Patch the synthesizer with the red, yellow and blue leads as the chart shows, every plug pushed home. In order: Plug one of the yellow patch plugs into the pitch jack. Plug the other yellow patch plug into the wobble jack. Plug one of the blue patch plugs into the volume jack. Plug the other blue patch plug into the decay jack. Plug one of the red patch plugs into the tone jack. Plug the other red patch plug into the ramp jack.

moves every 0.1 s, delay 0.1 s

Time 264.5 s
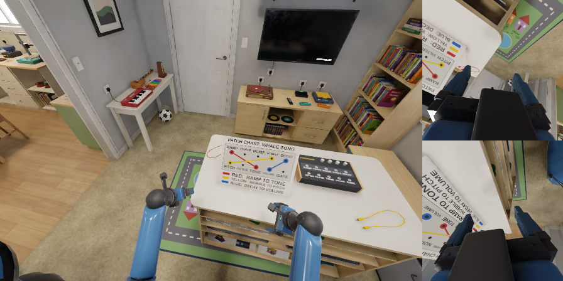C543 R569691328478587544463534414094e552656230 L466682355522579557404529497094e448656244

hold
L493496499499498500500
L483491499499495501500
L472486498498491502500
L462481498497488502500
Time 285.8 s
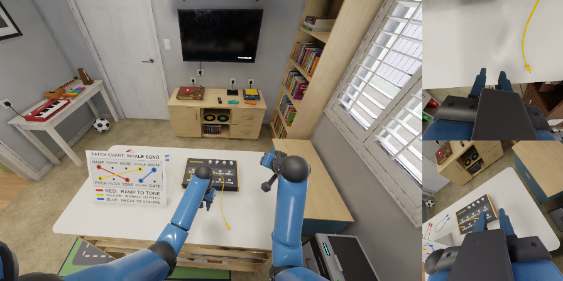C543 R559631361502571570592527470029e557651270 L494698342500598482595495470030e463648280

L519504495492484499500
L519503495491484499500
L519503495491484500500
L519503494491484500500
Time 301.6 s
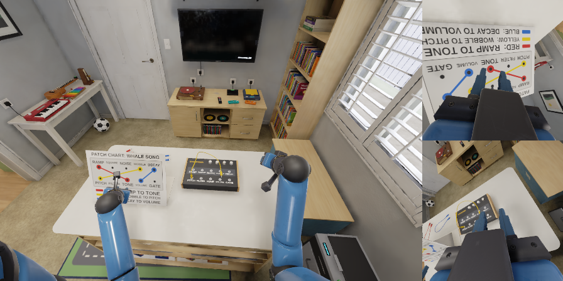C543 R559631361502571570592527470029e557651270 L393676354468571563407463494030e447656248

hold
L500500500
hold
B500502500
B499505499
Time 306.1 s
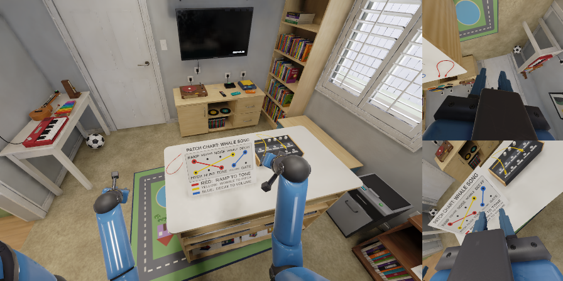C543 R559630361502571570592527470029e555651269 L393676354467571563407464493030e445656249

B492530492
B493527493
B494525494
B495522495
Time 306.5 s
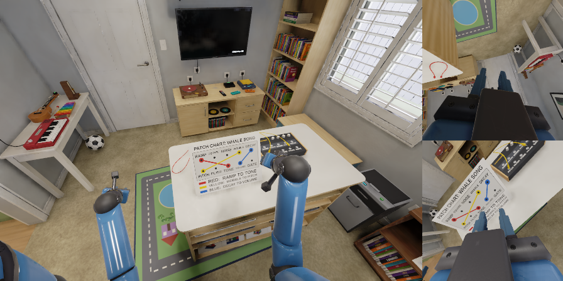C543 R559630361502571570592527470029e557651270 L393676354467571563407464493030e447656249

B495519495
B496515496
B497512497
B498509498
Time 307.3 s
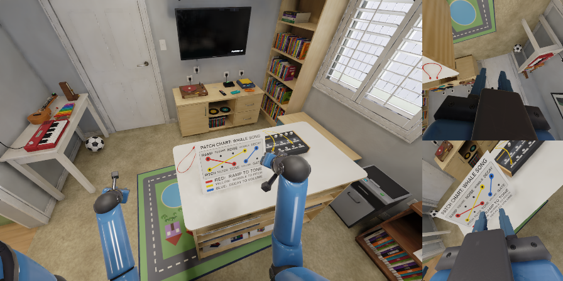C543 R559630361502571570592527470029e557651270 L393676354467571563407464493030e447656249

B501507495
B501510493
B501514491
B502517488
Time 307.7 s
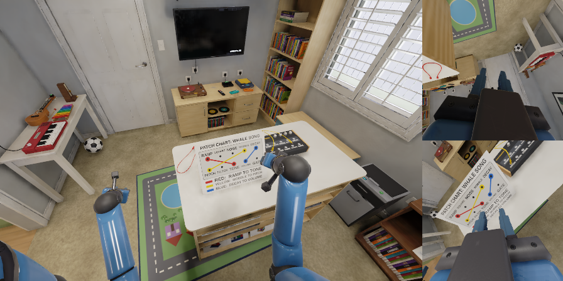C543 R559631361502571570592527470029e556651270 L392675354467571563407463493030e446656248

B503520485
B503523483
B503526481
B504530479
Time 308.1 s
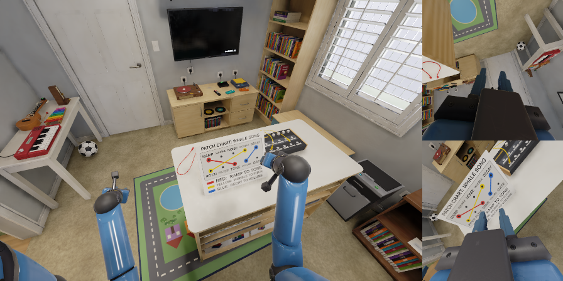C543 R559631361502571570592527470029e556651270 L392676354467571563407463493030e447656249

B505533477
B505535475
B505538472
B506541470
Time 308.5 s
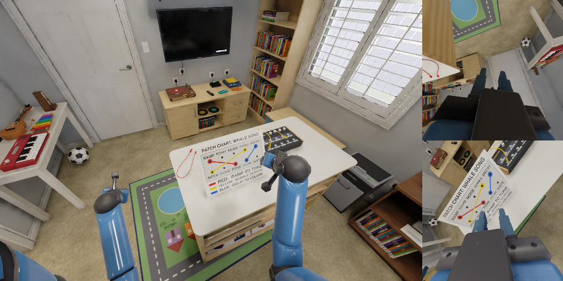C543 R559631361502571570592527470029e556651270 L393676354467571563407463493030e447656249

B507543469
B507545467
B507548466
B508551463
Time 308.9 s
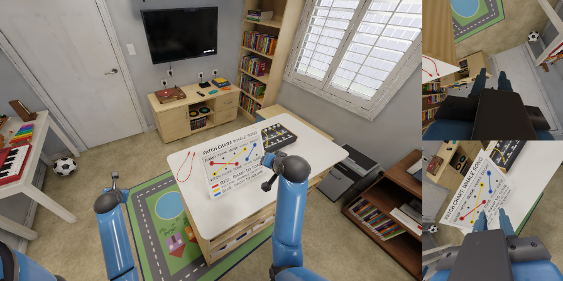C543 R559631361502571570592527470029e556651270 L392675354467571563407463493030e446656249

B510553461
B509555461
B509557460
B509559459
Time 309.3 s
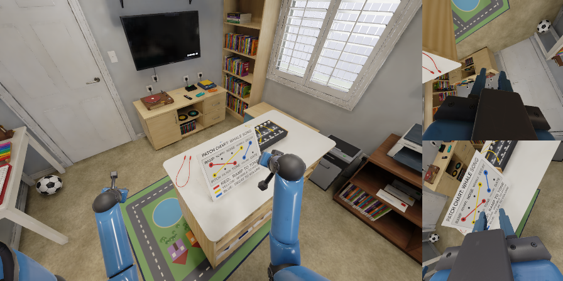C543 R555630364501571571592527471029e549651275 L388674357467570563407463493030e439657255

B509559457
B509559456
B509560455
B509562455
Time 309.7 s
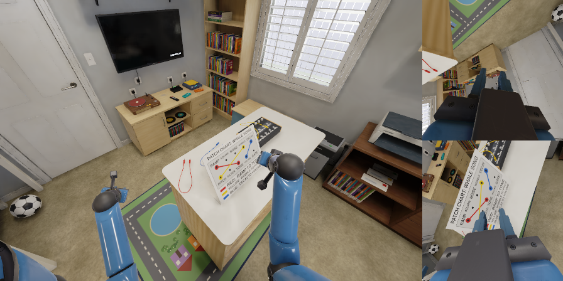C543 R555630363502571570592527470029e552651274 L389676356467571563407464493030e442657254

B510564454
R494502504500500499500 L495505503 B511566453
B511566453
B510566452
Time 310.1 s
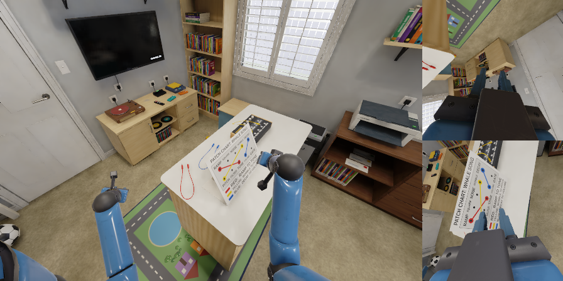C543 R555631363502571571592527471029e551651274 L389675356467571563407464493030e442657254

B510566452
B511566452
B511569455
B511568453
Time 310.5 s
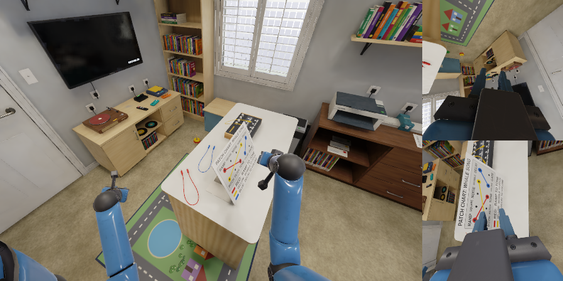C543 R557630365502571571592527471029e555652276 L391675358467571563407464492030e444657256

B511566452
B511564452
B511563452
B510562454
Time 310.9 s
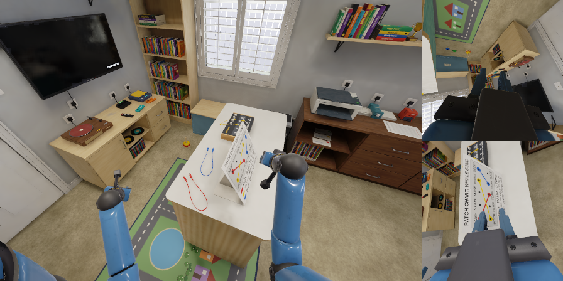C543 R560631366502571571592526470029e556652276 L394676358467571563407464493030e444657258

L499501498500500500500 B509562455
B509561455
B509560457
B509559458
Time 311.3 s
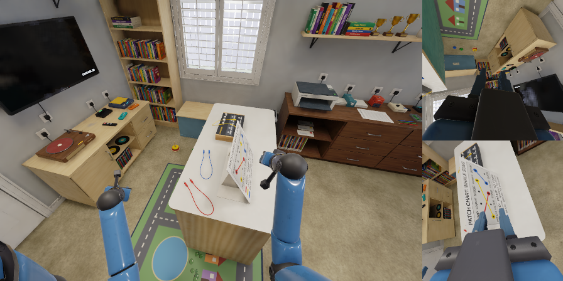C542 R560631366502571571592527471029e557652277 L393676359467571563407463493030e447657257

B509557459
B509555460
B508553461
B508551462
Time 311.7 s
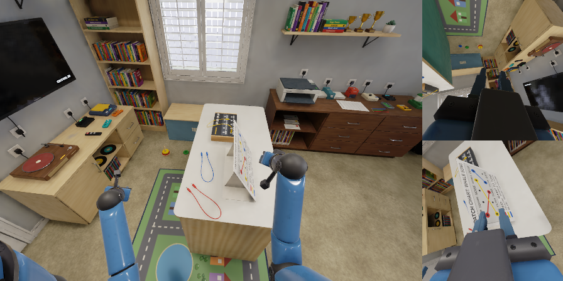C543 R560631366502571570592526470029e557652275 L393676358467571562407463493030e446657255

B507549465
B507547467
B506544468
B506541470
